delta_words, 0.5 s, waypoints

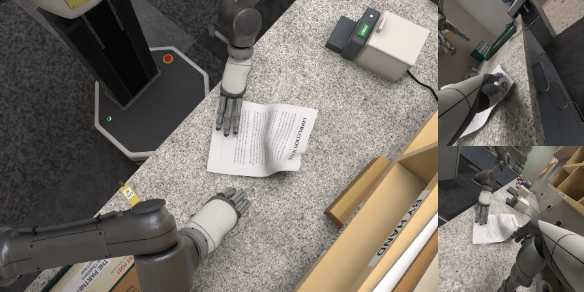R -14 765 31, 2 100 1, 72 -2 69, 104, tips 9 -10 133, 25 113 134, 7 112 135, -11 113 131. L 41 972 365, 17 98 -13, 29 8 95, 40, tips 31 -105 99, 29 -157 102, 5 -166 110, -19 -157 105. Camera 953, -1 97 23, 100 1 0

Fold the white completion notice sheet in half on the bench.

R left 1t500500500i500500500m500500500r500500500 L right 14 down 4 away 10 tipaway 1 cw 1 tipright 1 open 2t499501503i500499500m500500500
